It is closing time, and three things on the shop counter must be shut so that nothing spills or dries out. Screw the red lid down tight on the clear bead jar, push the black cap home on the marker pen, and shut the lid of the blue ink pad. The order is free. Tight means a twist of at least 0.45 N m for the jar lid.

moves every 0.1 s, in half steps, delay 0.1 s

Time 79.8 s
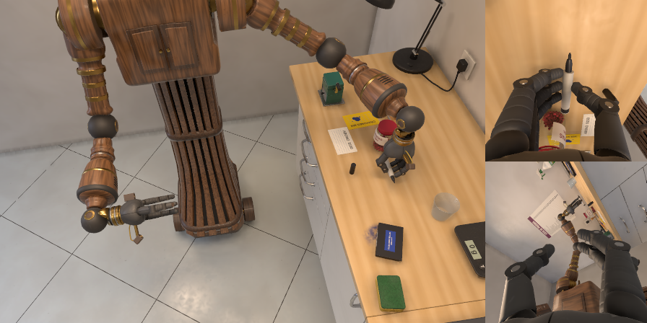C551 R428751412599495516495582558036t500472645i523526646m500526646r477601630e363740487 L603772452497600498400497496012t500516645i523487647m500487647r477487647e558706524

L398474482488542521500
L393480481486548523500
L393480481483550524500
L395478479481548525500
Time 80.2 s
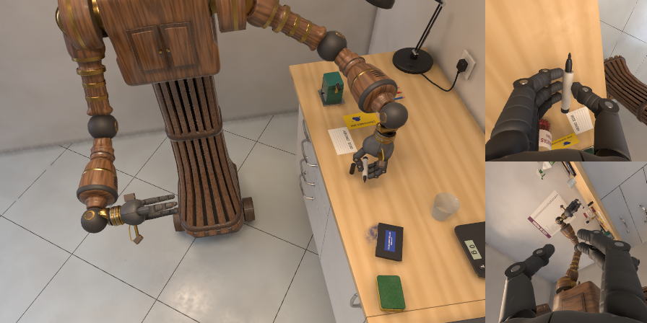C551 R428751412599495516495582558036t500472645i523526646m500526646r477601630e363740487 L580766448480598493406483529012t500516645i523487647m500487647r477487647e560705532

L395478479479548526500
L393480480476548524500
L393482480476546522500
L393480480474544523500
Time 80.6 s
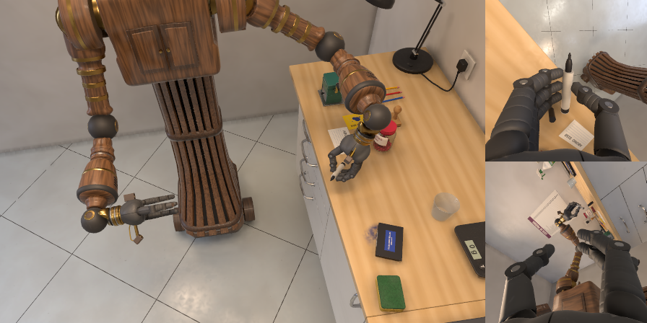C551 R428751412599495516495582558036t500472645i523526646m500526646r477601630e363740487 L556761444460591488427476564012t500516645i523487647m500487647r477487647e559707534

L395480479472544524500
L395480479469542522500
L393480480467540521500
L393480480467540521500
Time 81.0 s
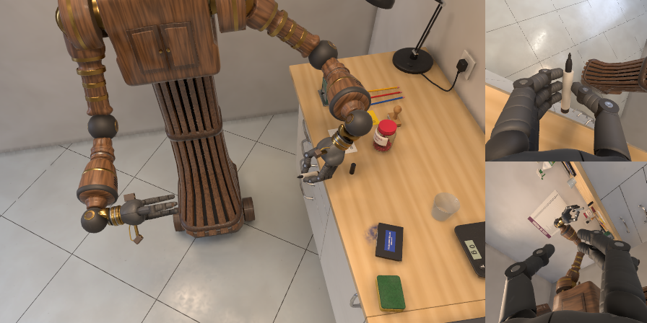C551 R428751412599495516495582558036t500472645i523526646m500526646r477601630e363740487 L532757439442580485456484588012t500516645i523487647m500487647r477487647e554714532

L393480480465538522500
L393480480465536522500
L393482481463536522500
L393480480461534521500
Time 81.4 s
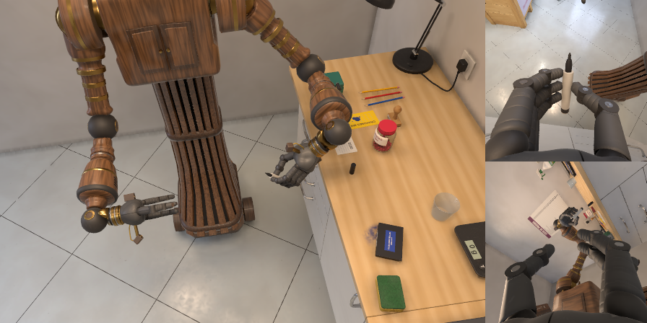C551 R428751412599495516495582558036t500472645i523526646m500526646r477601630e363740487 L508752434426565485484504599012t500516645i523487647m500487647r477487647e543725528

L393480480459532522500
L393482480459530522500
L393482480457528522500
L395482479457526522500
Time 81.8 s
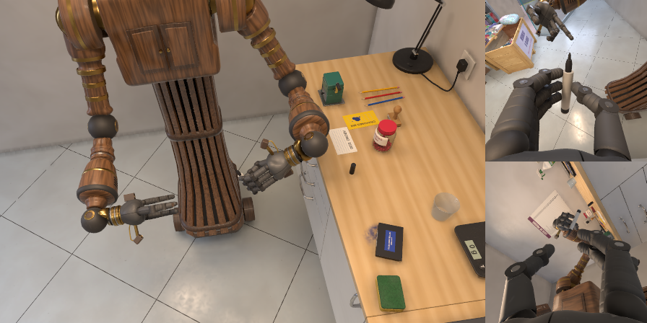C551 R428751412599495516495582558036t500472645i523526646m500526646r477601630e363740487 L484748430413547487505535594012t500516645i523487647m500487647r477487647e527735522

L393482481457524522500
L391482482454522521500
L393484481456520520500
L402488483466514517500
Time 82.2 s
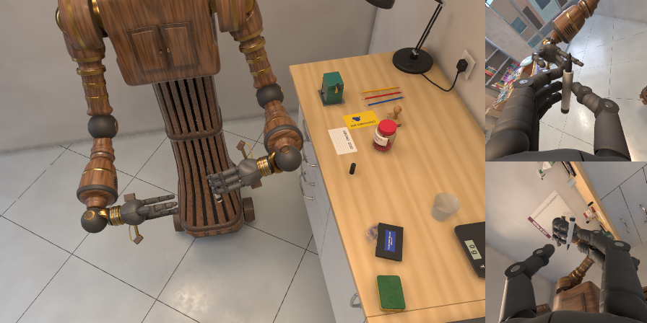C551 R428751412599495516495582558036t500472645i523526646m500526646r477601630e363740487 L459744426404528491512566574012t500516645i523487647m500487647r477487647e507742516

L416492487473510513500
L441494492482506508500
L463496495491504505500
L483498499
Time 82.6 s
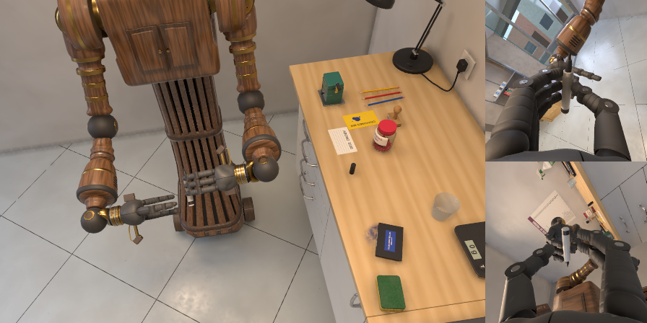C551 R428751411599495516495582558036t500472645i523526646m500526646r477601630e363740487 L443742423402518494511579560012t500516645i523487647m500487647r477487647e491744511

L496500501498500501500
hold
hold
hold
hold
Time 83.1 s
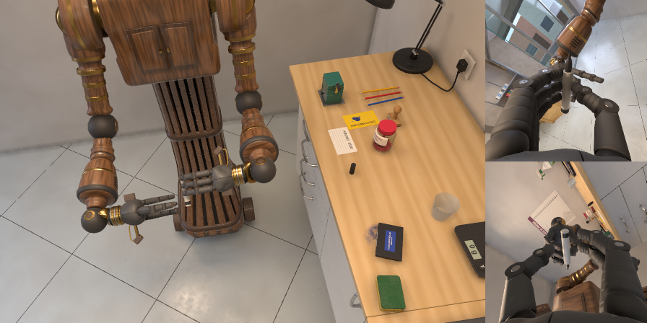C551 R428751412599495516495582558036t500472645i523526646m500526646r477601630e363740487 L442742423402517494510580559012t500516645i523487647m500487647r477487647e488744511

hold
L502500499
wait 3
R504500501t500504500i500496500m500496500
R509498503
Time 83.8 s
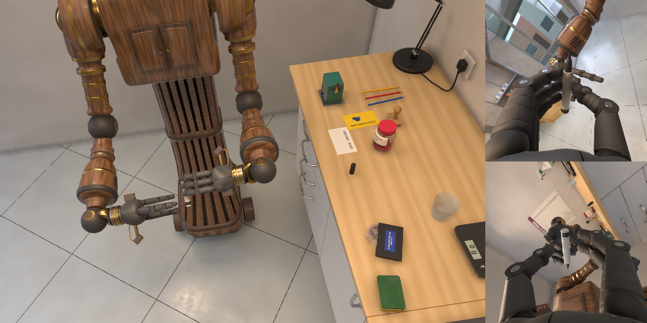C551 R428751412599495516495582558036t500472645i523526646m500526646r477601630e363740487 L442742423402517494510580559012t500516645i523487647m500487647r477487647e489744511

R518498503t500501500i500499500m500499500
R525498505t500507498i500495499m500495499r500499500
R529498505t500502500i500499500m500499500r500501499
R531498505503498501500t500507498i500494499m500494499r500500499
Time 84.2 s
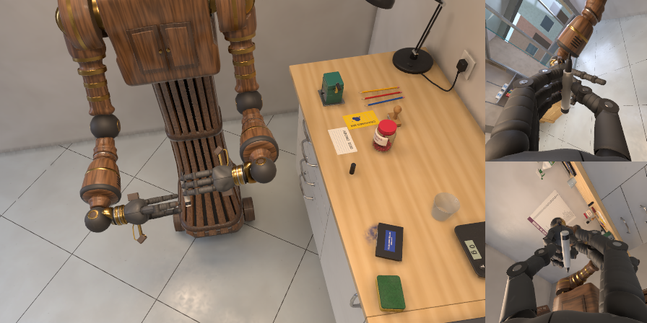C551 R431750412599495516495582558029t500475644i523523646m500523646r477601631e366741487 L442742423402517494510580559012t500516645i523487647m500487647r477487647e489744511

R529496505t500499501i500500501m500500501r500503497
R527496506t500505499i500496499m500496499r500502498
R520498504t500498502i500502501m500502501r500504496
R513498502t500498501
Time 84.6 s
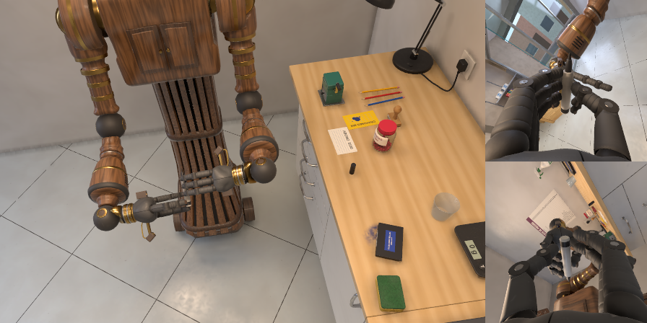C551 R438750413599495517494581559023t500479644i523520646m500520646r477598633e370741488 L442742423402517494510580559012t500516645i523487647m500487647r477487647e489744511

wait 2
Rr500504496
hold
Rt500504500i500495500m500496500r500505496
Rt500505500m500495500
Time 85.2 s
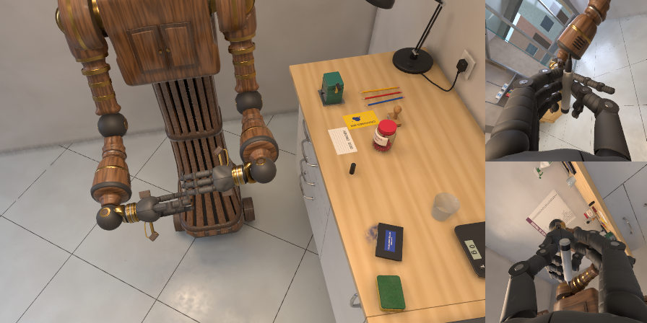C551 R440750413599495517494581559025t500477645i523521647m500521647r477598633e371741488 L442742423402517494510580559012t500516645i523487647m500487647r477487647e489744511

Ri500494500m500495500
Rt500505500i500494500m500495500
Rt500505500i500494500m500495500 Lt500486494m500506498r500505498
Rt500499500i500494500m500495500
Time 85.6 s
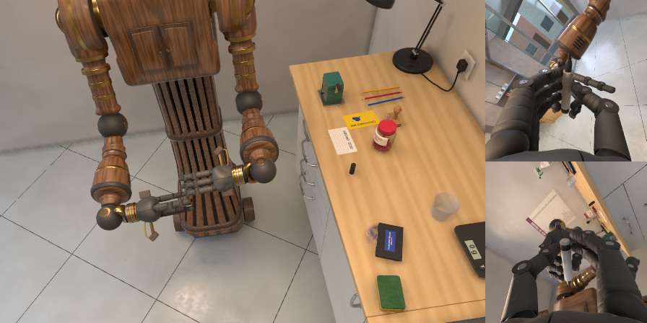C551 R440750413599495517494581559015t500482645i523514647m500515647r477601630e371741488 L442742423402517494510580559012t500516645i523487647m500487647r477488647e489744511

Rt500499500i500494500m500499500
Ri500494500
Ri500494500
Rt500505498i500498498m500495498
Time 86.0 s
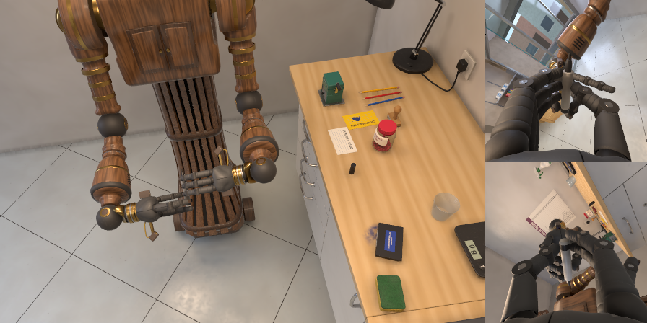C551 R439750413599495517494581559015t500481645i523507647m500514647r477602630e371741488 L442742423402517494510580559012t500516645i523487647m500487647r477487647e489744511

Rt500509497i500496497m500492497r500497502
Rt500512495i500495496m500490496r500494505
Rt500511496i500496498r500492506
Rm500490497r500494504
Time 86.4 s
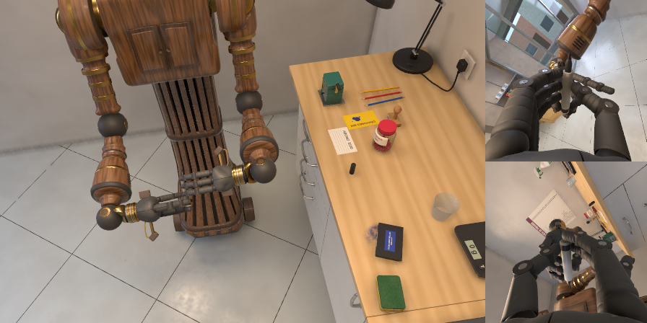C551 R440750413599495516494581559012t500484644i523502644m500513647r477596635e371741488 L442742423402517494510580559012t500516645i523487647m500487647r477487647e489744511

Rt500509497m500489496r500496503
hold
Rr500501499
Lt500490496i500505498m500505498r500505499
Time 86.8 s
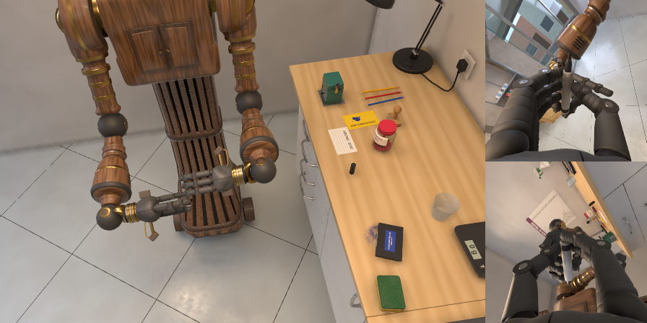C551 R440750413599495517494581559011t500484644i523501643m500514647r477589640e371741488 L442742423402517494510580560012t500516645i523487647m500487647r477487647e489744511

Lt500496499i500502500m500502500r500502500
Rr500497502 Lt500501500i500499500m500499500r500499500
Rr500495503 Lt500502500i500498500m500498500r500498500
Lt500503500i500497500m500497500r500496500
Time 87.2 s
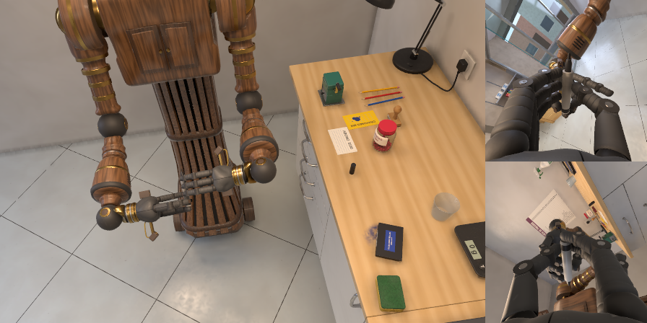C551 R440750413599495517494581559011t500484644i523501643m500514647r477588641e371741488 L442742423402517494510580559014t500518645i523485647m500486647r477486647e489744511

Rr500498501 Lt500504500i500496500m500496500r500495500
Lt500508500i500492500m500492500r500492500
Rt500508497r500499500
Lt500503500
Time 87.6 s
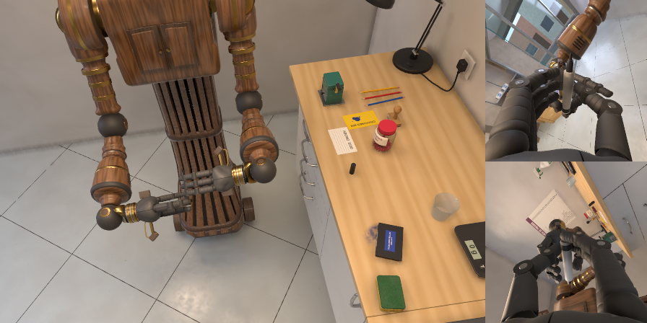C551 R439750413599495517494581559011t500485644i523501643m500514647r477584643e371741488 L442742423402517494510580559025t500523645i523480647m500480647r477480647e489744511

Rr500498501
Rr500496502
L507498502
L515498501
L526494502
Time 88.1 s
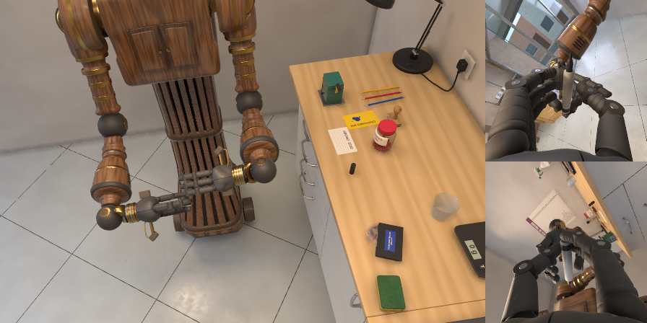C551 R439750413599495517494581559011t500485644i523501643m500514647r477580644e371741488 L442742423402517494510580559030t500525645i523477647m500477647r477477647e489744511

L535492504
L541492504
L539492502
L528494502
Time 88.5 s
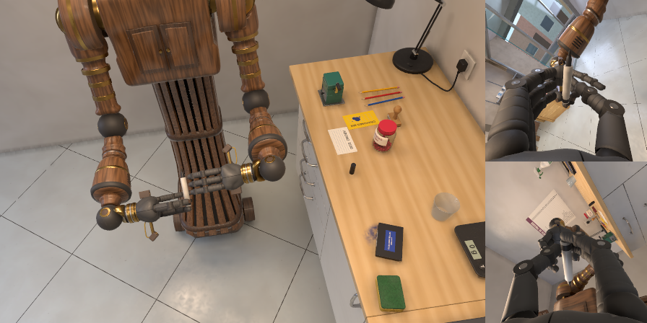C551 R440750413599495517494581559011t500485644i523501643m500514647r477580645e371741488 L450741423402517494510580559030t500525645i523476647m500477647r477477647e496743511

L518496503
L507498502
hold
L500500500
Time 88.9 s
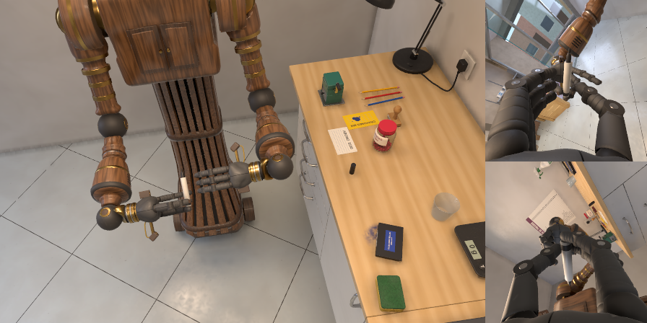C551 R440750413599495517494581559011t500485644i523501643m500514647r477580645e371741488 L454740424402517494510580559030t500525645i523476647m500477647r477477647e500742511

hold
Lr500499500
Lt500507503i500493502m500493502r500488502
Lt500524505i500477504m500476504r500466503
Lt500536503i500460502m500460502r500440494
Lt500541498i500459498m500459498r500437483
